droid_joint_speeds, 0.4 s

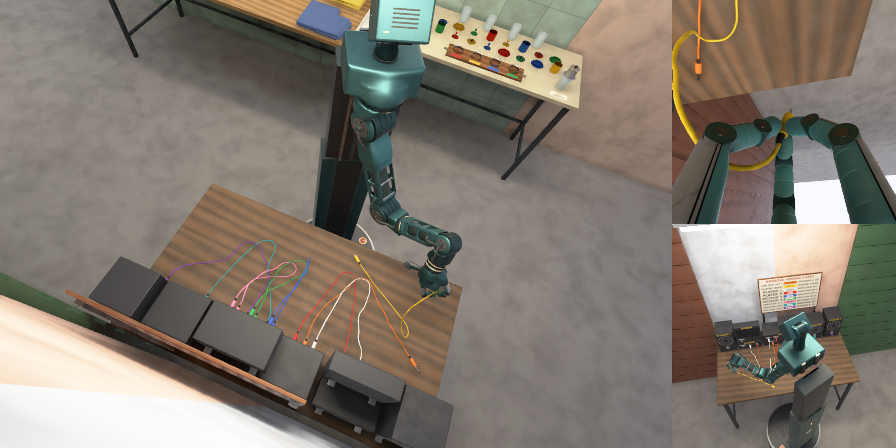R joints -37 20 104 -30 -108 -82, 474 267 228, 24 40 -89, -43 86 27, 6, tips 0 -12 151, 9 5 150, -10 6 151. Torso joints 786. Base. Camera 807 -231 1374, -46 12 -88, 6 99 11

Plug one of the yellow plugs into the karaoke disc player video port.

[-0.12, 0.12, 0.25, -0.11, -0.02, 0.51, 0.93, 0.000, 0.000, 0.000, 0.002, 0.000, 0.000, 0.000, 0.000, 0.002, 0.000, 0.000, 0.000, 0.000]
